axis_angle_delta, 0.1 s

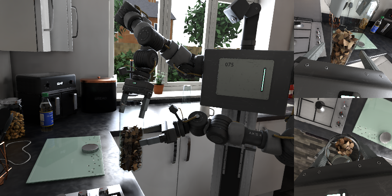R 477 -365 258, 34 -9 -94, -25 -97 0, 90. L 457 -319 165, 35 -89 -29, -93 -37 0, 110. Camera 1155 -1 473, -89 -40 -20, -41 91 4

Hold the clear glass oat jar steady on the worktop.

right position: -0.1 0.0 0.3; gripper: 8.0
left position: 1.3 -3.3 -1.0; rotation: -0.23 -0.74 0.63 0.1
